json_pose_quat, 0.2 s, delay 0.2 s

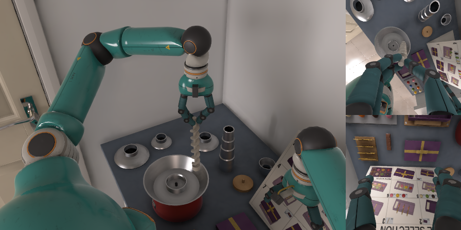R 493 -120 245, 0 0 -100, 0 100 0, 126, tips 0 -75 146, 12 74 147, -12 74 147. L 435 209 349, -1 1 -100, 80 -60 -1, 1, tips 0 9 146, 12 -11 147, -12 -8 146. Base. Camera 48 -389 924, 37 70 -62, 86 -50 -5
{"right": {"position": [0.493, -0.120, 0.245], "rotation": [0.000, 0.000, 1.000, 0.000], "gripper": 0.126, "thumb": [0.000, -0.075, 0.146], "index": [0.012, 0.074, 0.147], "middle": [-0.012, 0.074, 0.147]}, "left": {"position": [0.435, 0.209, 0.349], "rotation": [0.004, -0.894, -0.448, 0.001], "gripper": 0.001, "thumb": [0.000, 0.009, 0.146], "index": [0.012, -0.011, 0.147], "middle": [-0.012, -0.008, 0.146]}, "base": [0.000, 0.000, 0.000]}

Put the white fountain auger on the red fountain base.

{"right": {"position": [0.493, -0.120, 0.246], "rotation": [0.001, 0.000, 1.000, 0.000]}, "left": {"position": [0.375, 0.225, 0.343], "rotation": [0.006, -0.862, -0.508, 0.006], "gripper": 0.000, "thumb": [0.000, 0.004, 0.144], "index": [0.012, -0.006, 0.145], "middle": [-0.012, -0.005, 0.145]}}
